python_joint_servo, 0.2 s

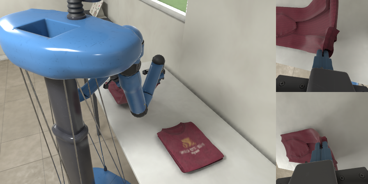R joints -3 14 119 9 -109 46, 547 -156 256, 39 17 -90, -54 -76 -37, 5. L joints -51 -4 139 -20 -108 3, 358 -15 257, 52 -13 -85, -55 -81 -21, 3. Torso joints 748. Base. Camera -647 -686 1050, 72 41 -56, 50 -86 2
right.servo_j([-0.059, 0.241, 2.080, 0.154, -1.897, 0.801])
right.gripper.move(0.005)
left.servo_j([-0.895, -0.076, 2.433, -0.347, -1.878, 0.056])
left.gripper.move(0.003)
torso.move(0.748)
base.move(0.000, 0.000, 0.000)

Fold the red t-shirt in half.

right.servo_j([-0.057, 0.250, 2.090, 0.156, -1.914, 0.803])
right.gripper.move(0.000)
left.servo_j([-0.896, -0.063, 2.444, -0.350, -1.900, 0.048])
left.gripper.move(0.005)
torso.move(0.723)
